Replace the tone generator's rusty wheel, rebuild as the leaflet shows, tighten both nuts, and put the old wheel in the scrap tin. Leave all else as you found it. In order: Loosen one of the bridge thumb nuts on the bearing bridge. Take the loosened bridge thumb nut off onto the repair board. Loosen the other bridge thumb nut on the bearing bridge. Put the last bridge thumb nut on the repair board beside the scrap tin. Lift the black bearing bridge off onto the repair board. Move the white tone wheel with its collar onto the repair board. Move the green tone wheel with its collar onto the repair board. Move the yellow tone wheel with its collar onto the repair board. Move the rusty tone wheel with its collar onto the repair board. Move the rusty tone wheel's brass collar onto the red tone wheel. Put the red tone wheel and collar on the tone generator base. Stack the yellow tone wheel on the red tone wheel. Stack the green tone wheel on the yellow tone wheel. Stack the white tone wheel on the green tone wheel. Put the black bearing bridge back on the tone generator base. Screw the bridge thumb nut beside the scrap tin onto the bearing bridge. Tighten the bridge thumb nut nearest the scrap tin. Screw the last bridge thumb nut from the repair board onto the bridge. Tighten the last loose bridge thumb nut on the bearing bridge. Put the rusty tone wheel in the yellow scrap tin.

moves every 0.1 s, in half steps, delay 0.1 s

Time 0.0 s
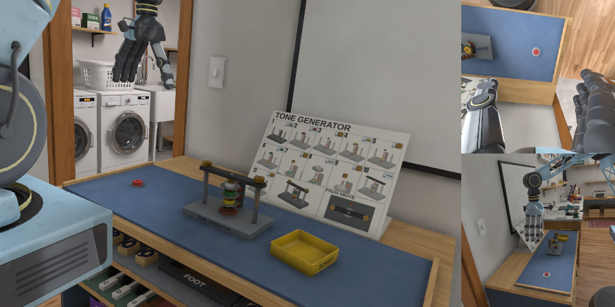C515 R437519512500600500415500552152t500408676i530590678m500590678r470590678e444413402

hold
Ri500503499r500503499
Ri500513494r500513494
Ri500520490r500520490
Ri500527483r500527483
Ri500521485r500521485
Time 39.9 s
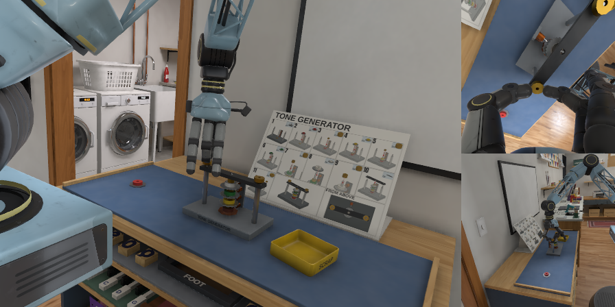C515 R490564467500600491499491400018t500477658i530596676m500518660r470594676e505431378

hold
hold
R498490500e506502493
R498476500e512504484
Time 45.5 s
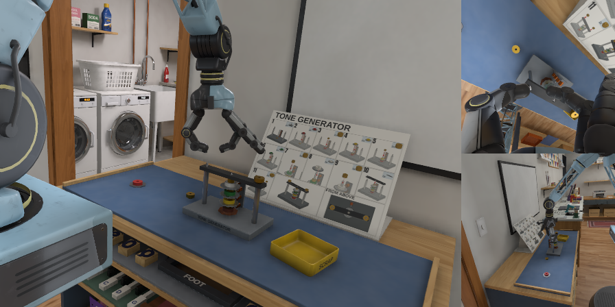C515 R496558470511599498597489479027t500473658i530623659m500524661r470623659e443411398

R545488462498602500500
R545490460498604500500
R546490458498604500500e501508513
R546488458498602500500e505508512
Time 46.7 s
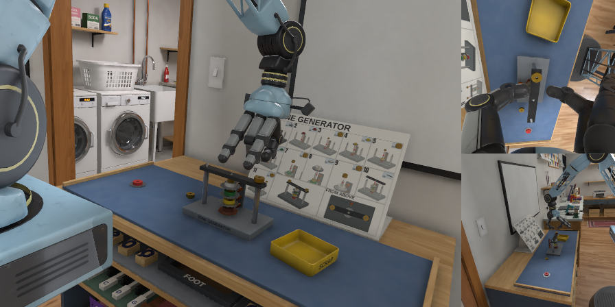C515 R523557445493599489446487417027t500473658i530623659m500524661r470623659e447417408

R500516498
R500506498
hold
hold
R500508500500508500500
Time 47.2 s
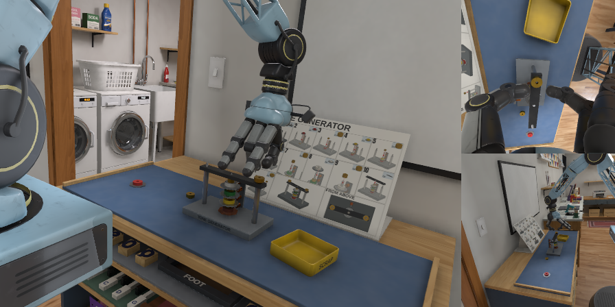C515 R523559445493599489446487417027t500473658i530623659m500524661r470623659e448418409

R500518500500520500500
R500524500500530500500
R500524500502532500500t500502500m500498500r500502498
R500518498502524500500t500505500m500494500
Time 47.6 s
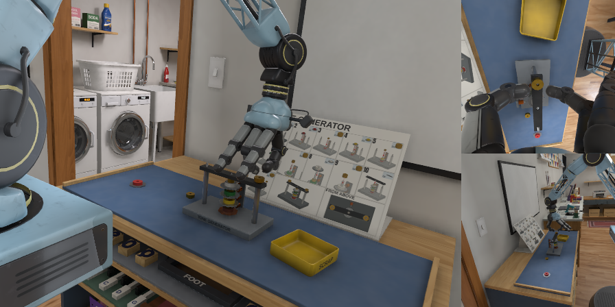C515 R523563445492599490433487427027t500473658i530623659m500524661r470623659e449421413

R500512498500516500500
R499506498500508500500t500504500m500494500
R498502500500504500500t500503500m500494499
Rt500498500m500499499
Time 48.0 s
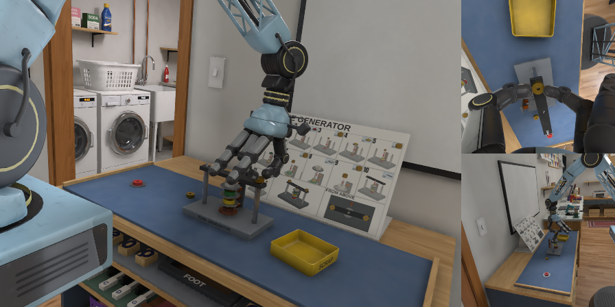C515 R523565445491599492425487435018t500478658i530623659m500519661r470622659e449422414

Rt500507495i500500499m500487492r500501499
Rt500514491i500497503m500475484r500497502
Rt500520487i500493505m500467476r500494505
R502500500500496500500i500493506r500493506
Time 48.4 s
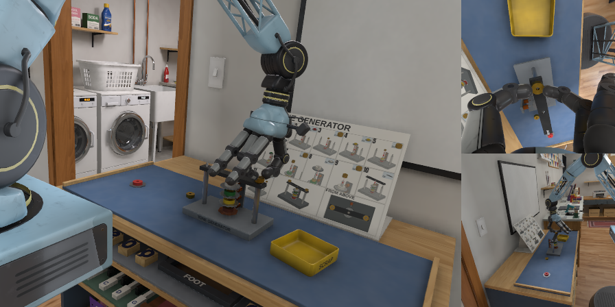C515 R523565445490599492425487435017t500478658i530619662m500518661r470618663e449422414

R502500500500476500500t500521487i500492506m500465475r500495504
R500500500500450500500i500492505r500495503
R500500500498422500500i500493505r500496503
R500500500498400500500i500494504
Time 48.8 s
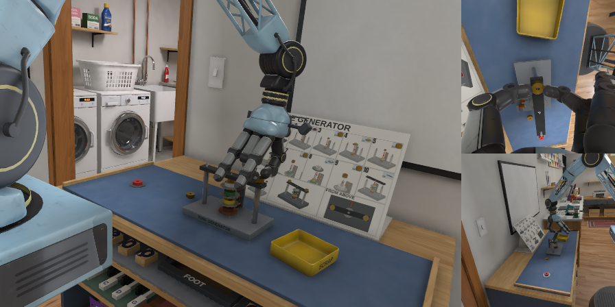C515 R523565445493599489445487418017t500478658i530609669m500518661r470609670e450421412

R502500500500392500500i500494503r500501499
R502500500500392500500i500498501
R502500500500396500500i500498501
R502500500500398500500i500496502
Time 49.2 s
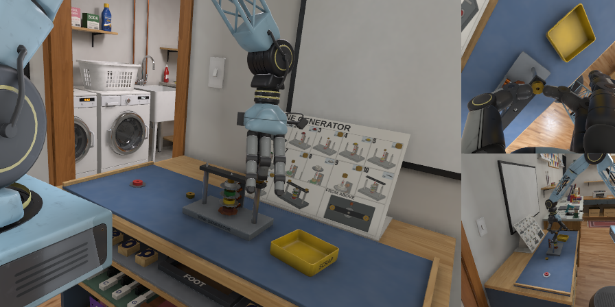C515 R523565445503599487522487403017t500478658i530604672m500518661r470605672e451416405

R502500500500400500500i500496502e521480458
R502500500500406500500
R502500500500408500500i500497501r500504497
R502500500500410500500
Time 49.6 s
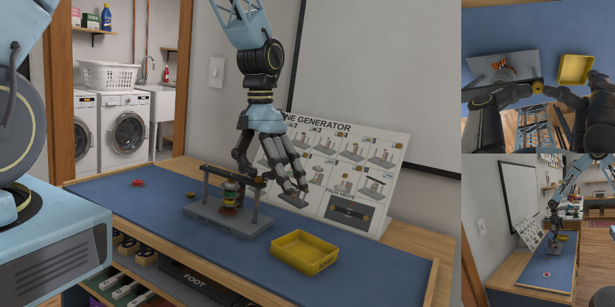C515 R523565445511599493582487444017t500478658i530600674m500518661r470603673e455412396

R504500501500414500500
R504502501500416500500i500497501
R502502500500418500500
R504502501500420500500
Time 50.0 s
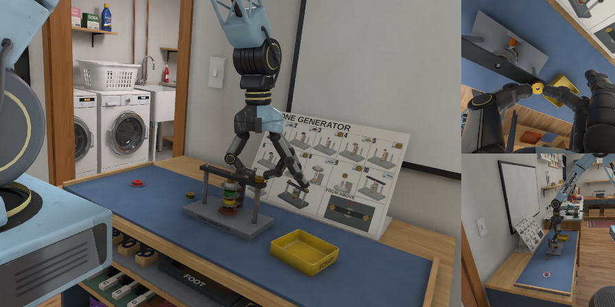C515 R523565445513599501599487507017t500478658i530596676m500518661r470602674e461410388

R504502501498422500500
R504502501500422500500
R502502500500424500500
R502502500500424500500
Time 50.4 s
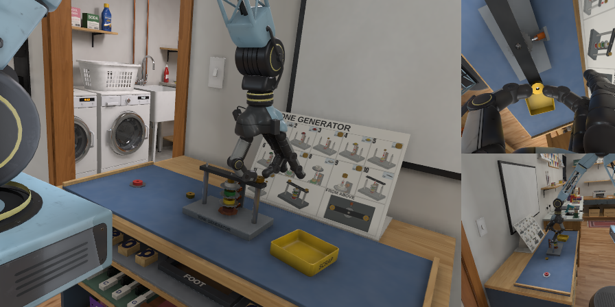C515 R523565445510599508577487562017t500478658i530595676m500518661r470601674e467409380

R502502500500424500500
R504502501500424500500
R504502501500424502500
R502502500500420502500e552512464
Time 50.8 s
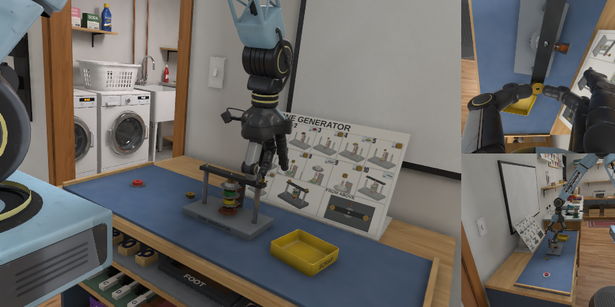C515 R523565445504599512530487595017t500478658i530595676m500518661r470601674e475410373

R502504500500418500500
R502504500500418500500
R502504500500414500500
R502504500500412502500
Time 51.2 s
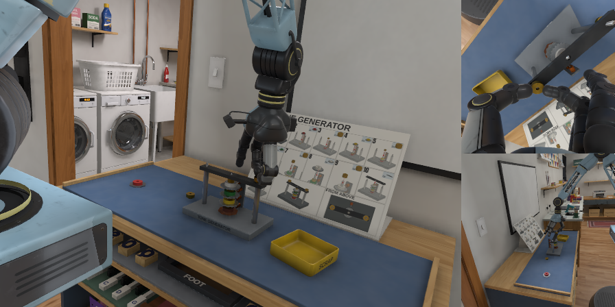C515 R523565445496599512468487594017t500478658i530595676m500518661r470601674e485413367

R502504500500410502500
R502504500500406502500
R502504500500402500500
R502504500500398500500
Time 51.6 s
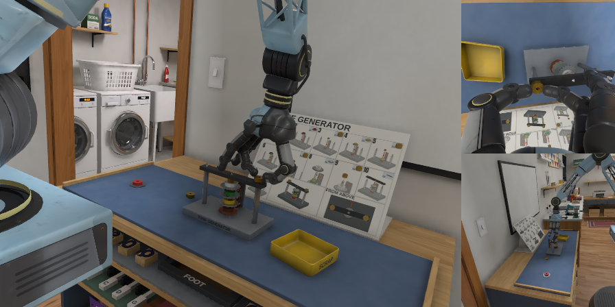C515 R523565445489599506414487550017t500478658i530595676m500518661r470601674e496419362

R502504500500396502500
R502504500498396501500
R502504500498396500500
R502504500500396500500e544534490
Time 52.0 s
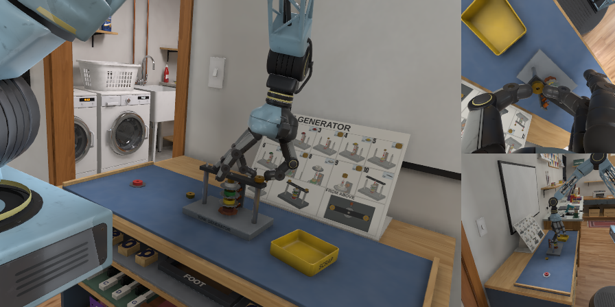C515 R523565445488599496404487473017t500478658i530595676m500518661r470601674e505425360

R502504499500398502500
R502504499500414502500
R502504499500434500500t500517490m500470480r500506497
R502506499500464500500t500507497m500487494r500502499
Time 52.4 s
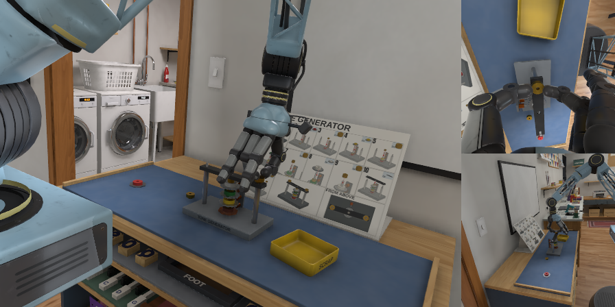C515 R523564445493599490445487418017t500478658i530595676m500518661r470602674e512430358

Rt500499500m500499500r500499500
R502506499498502500500m500501500
Rt500499500r500498501
Rt500498500m500502500r500497502
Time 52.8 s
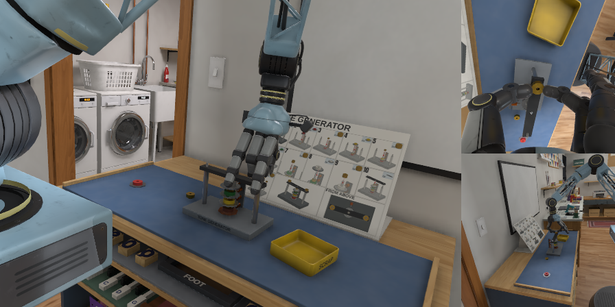C515 R523565445495599489453487412018t500478658i530595676m500519661r470601674e512431358

Rt500497500i500505497m500504500r500501500
Rt500495500i500512494m500507500r500509494
Rt500497500i500520489m500506500r500512492
R498500500500502500500i500519488m500502500r500516489
